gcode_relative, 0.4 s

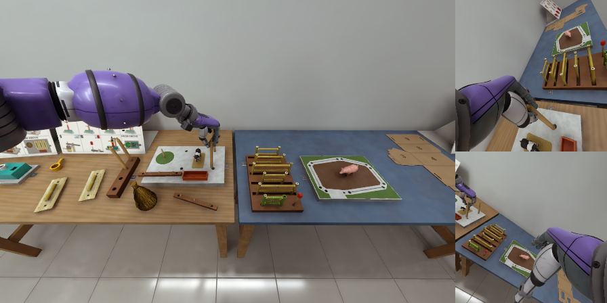R 274 -400 471, 0 0 -100, 100 0 0, 96, tips 15 -12 123, 21 106 124, 4 106 125, -13 107 122. L 579 64 173, 0 0 -100, -64 77 0, 2, tips 15 -37 124, 24 -57 126, 6 -51 124, -10 -43 56. Base. Head 0 45. Camera 154 0 551, 71 0 -70, 0 -100 0

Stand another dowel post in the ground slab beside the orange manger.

T2 G91 G1 X0.2 Y1.9 Z-5.4 A-2.3 B-0.4 C0.0 S0.0
